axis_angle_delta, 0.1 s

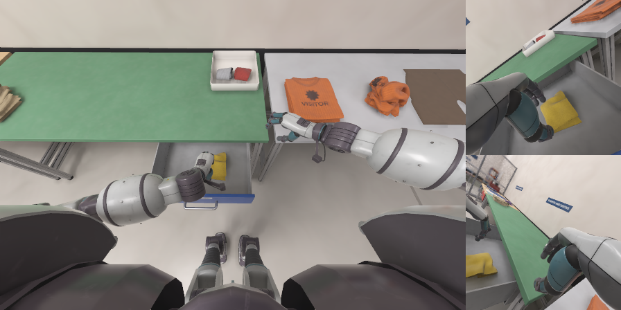R 515 -185 944, 32 35 -88, 59 65 47, 50, tips 21 23 153, 29 93 154, 5 93 154. L 389 111 811, 9 0 -100, -100 1 -9, 61, tips 21 -17 153, 30 -99 155, 6 -99 154. Base. Head 0 63. Camera 111 0 1514, 45 0 -89, 0 -100 0

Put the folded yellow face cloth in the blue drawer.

right position: 0.0 0.0 0.0; gripper: 5.0; thumb: 0.0 0.0 0.0; middle: 0.0 0.0 0.0
left position: 1.5 -0.7 -1.6; rotation: -0.06 -1.00 0.07 0.4; gripper: 6.2; thumb: 0.0 0.0 0.0; index: 0.0 0.0 0.0; middle: 0.0 0.0 0.0
base: 0.0 0.0 0.0
